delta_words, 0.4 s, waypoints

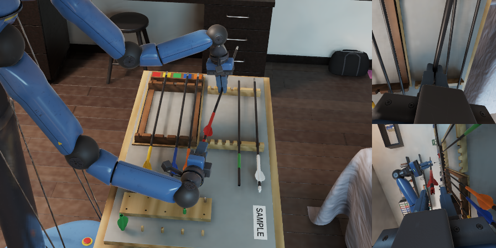R 69 1052 1237, 24 6 97, -1 100 -6, 26. L 154 1056 1600, 15 99 -4, 96 -15 -24, 8. Base. Camera 1229, 1 61 79, 100 -1 0

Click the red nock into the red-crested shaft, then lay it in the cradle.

R right 1 down 29 near 26 tipnear 24 ccw 2 tipleft 4 L left 126 down 33 near 15 tipaway 1 ccw 4 close 8 B500500500
